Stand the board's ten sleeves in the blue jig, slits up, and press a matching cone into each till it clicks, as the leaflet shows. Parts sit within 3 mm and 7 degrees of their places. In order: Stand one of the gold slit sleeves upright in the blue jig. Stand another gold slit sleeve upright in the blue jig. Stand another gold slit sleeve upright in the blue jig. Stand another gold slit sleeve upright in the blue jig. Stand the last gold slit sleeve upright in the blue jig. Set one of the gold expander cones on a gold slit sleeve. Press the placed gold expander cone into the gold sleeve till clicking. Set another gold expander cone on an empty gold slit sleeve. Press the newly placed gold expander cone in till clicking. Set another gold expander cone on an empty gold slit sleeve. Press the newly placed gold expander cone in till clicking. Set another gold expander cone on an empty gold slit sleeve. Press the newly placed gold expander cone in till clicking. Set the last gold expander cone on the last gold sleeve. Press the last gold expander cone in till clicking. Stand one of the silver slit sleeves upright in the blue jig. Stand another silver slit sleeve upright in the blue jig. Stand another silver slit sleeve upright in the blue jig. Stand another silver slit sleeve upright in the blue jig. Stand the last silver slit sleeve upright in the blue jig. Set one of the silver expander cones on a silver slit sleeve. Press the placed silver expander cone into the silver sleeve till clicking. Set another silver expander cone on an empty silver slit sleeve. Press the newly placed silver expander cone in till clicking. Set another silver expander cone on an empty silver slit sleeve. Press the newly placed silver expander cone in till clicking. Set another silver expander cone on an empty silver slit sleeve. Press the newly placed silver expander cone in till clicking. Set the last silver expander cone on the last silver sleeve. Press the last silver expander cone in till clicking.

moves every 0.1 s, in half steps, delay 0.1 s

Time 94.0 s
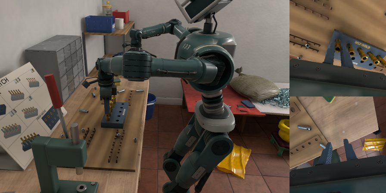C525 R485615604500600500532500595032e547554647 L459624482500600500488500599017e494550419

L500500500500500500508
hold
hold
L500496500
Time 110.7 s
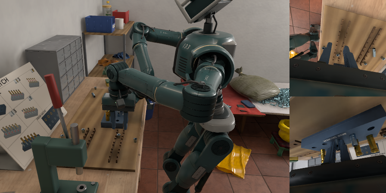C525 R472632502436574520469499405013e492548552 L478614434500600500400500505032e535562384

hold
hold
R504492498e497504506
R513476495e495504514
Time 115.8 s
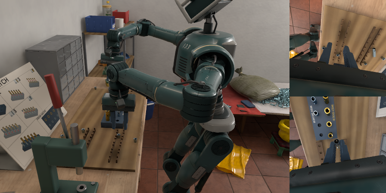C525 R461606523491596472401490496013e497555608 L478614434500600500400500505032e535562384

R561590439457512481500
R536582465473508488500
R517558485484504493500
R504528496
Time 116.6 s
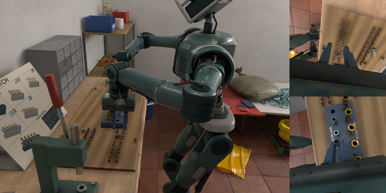C525 R471624512498585447400501505013e498570611 L478614434500600500400500505032e535562384

R500518500
R500520500
R499514499
R500508497496500502500
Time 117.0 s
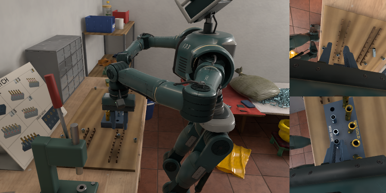C525 R471628512498585447400501505013e498572611 L478614434500600500400500505032e535562384

R500506497490500502500
R500504503477500501500
R500502508466500501500
R502504510460500501500
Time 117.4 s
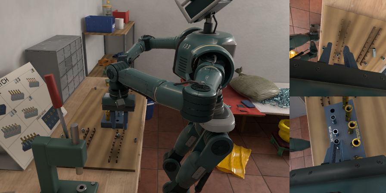C525 R471629512497579438400500505013e500575614 L478614434500600500400500505032e535562384

R500508511465500500500
R500512508477500501500
R499514504
R500514500
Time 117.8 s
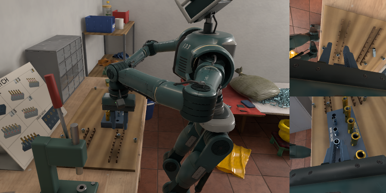C525 R471631514496564423400500505013e509585622 L478614434500600500400500505032e535562384

R500512500
hold
R500502500
hold
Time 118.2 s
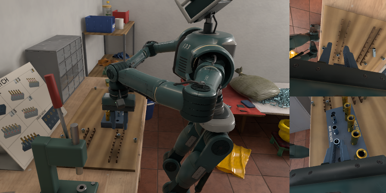C525 R471633514496564424400500505013e509585621 L478614434500600500400500505032e535562384

hold
R500500500500500500510
hold
hold
hold
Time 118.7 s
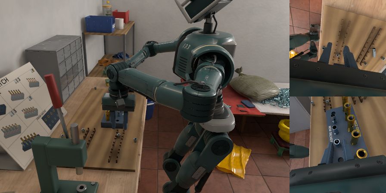C525 R471633514496564424400500505023e509585621 L478614434500600500400500505032e535562384

R499492504
R500480511e503482511
R508472535506492508500
R520476569516478524500
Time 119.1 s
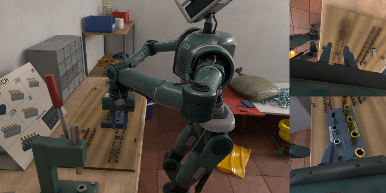C525 R472629517496565424400498503023e510582624 L478614434500600500400500505032e535562384

R530484597528460540500
R536494605537442551500
R537502601543428554506
R535506597547420552500
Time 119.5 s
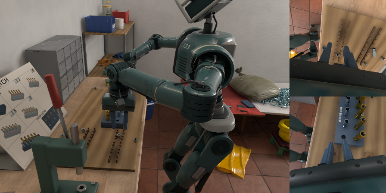C525 R479627537498581441412471463027e519575634 L478614434500600500400500505032e535562384

R534506592547416547500e522466521
R531508590545414540500e519464518
R532510591546410533500
R534512595546406527500
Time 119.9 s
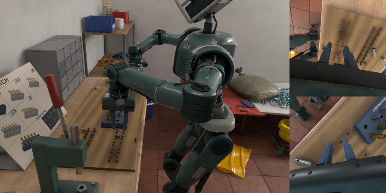C525 R485628554499594466453469417029e523569637 L478614434500600500400500505032e535562384

R537514601543408519500
R540516609540414510500
R535518597533432503500
R523514563520460502500
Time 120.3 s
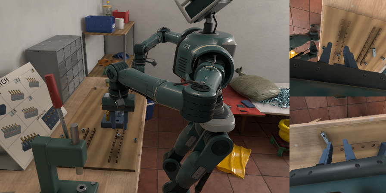C525 R494631574500600494514494401029e530567641 L478614434500600500400500505032e535562384

R512510531508484500500
hold
R500502503
hold
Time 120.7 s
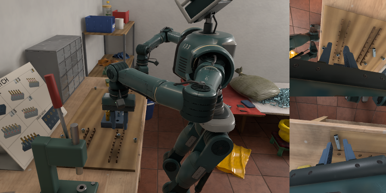C525 R496633580501600500526500403029e535567644 L478614434500600500400500505032e535562384

hold
R499514501496500516500
R497530503492500531500
R500538506491498536500
R500536503491498530500
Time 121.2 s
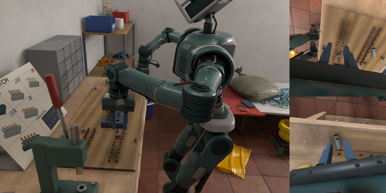C525 R495636581490600498526500403029e540568645 L478614434500600500400500505032e535562384

R500528500493500519500
R501516499496500507471
R500506500
hold
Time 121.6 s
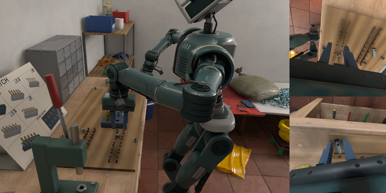C525 R496641581476597494526500404027e546570647 L478614434500600500400500505032e535562384

hold
hold
hold
R500498500
R499488499500502500500
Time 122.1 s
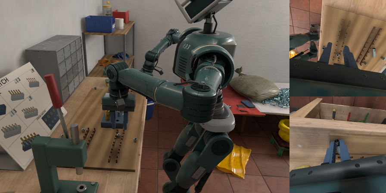C525 R496642581476597493527500404013e547570647 L478614434500600500400500505032e535562384

R495476490497506497500
R485464458483522489500
R471460423464542480500e440492479
R463464405452558469500
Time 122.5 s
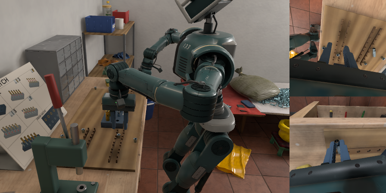C525 R493636576480597488516491402013e544569647 L478614434500600500400500505032e535562384

R465470406448566459500
R469476410448570451500
R469478416450570445500
R471482420454566440500
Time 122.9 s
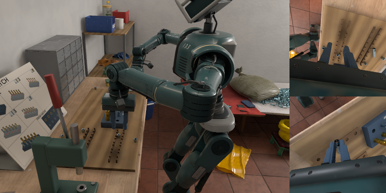C525 R486630557495591459463460416013e531569642 L478614434500600500400500505032e535562384

R469482419456562436500
R469482416460558432500e454528465
R466482410464554427500e448526459
R465484403470546430500
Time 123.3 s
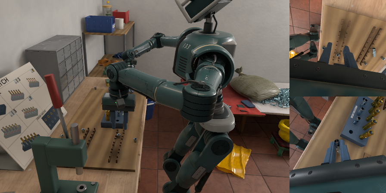C525 R479626539510572432415470456013e522575636 L478614434500600500400500505032e535561384

R465486403474536437500
R474492429485522458500
R486500462492510482500
R495502487
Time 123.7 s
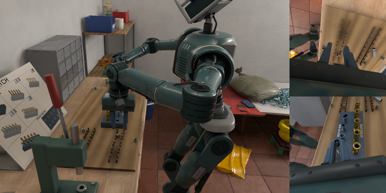C525 R473624522518555419402501479013e511581625 L478614434500600500400500505032e535562384

hold
R500500500500500500500
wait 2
R501506499
R501514499
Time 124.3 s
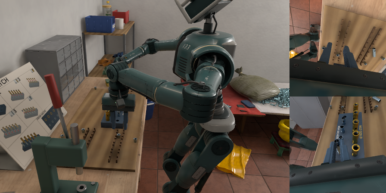C525 R472625522518554418402501480013e510582624 L478614434500600500400500505032e535562384

R501516499
R501514499
R500510497497500497500
R500506497491500497500
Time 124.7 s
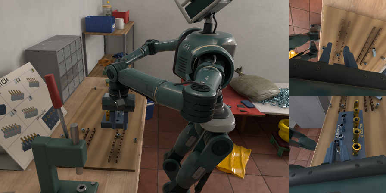C525 R473628521518554418402501479013e510584623 L478614434500600500400500505032e535562384

R499502504477500495500
R497504509466500492500
R497506511463500490500
R499506510466500492500
